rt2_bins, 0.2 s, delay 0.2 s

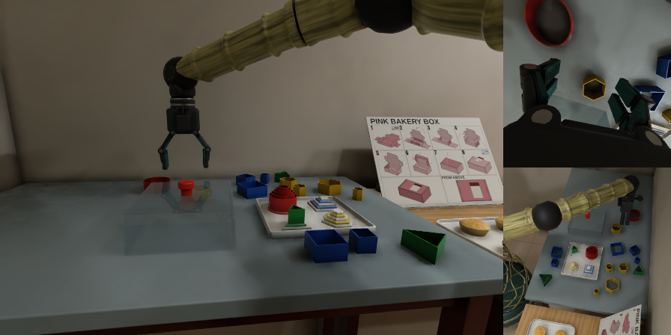R 946 -30 88, -2 -1 -100, -21 -98 1, 92. Camera 234 107 233, 88 -42 -21, -42 -91 1

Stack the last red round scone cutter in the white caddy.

0 149 146 121 126 127 132 45
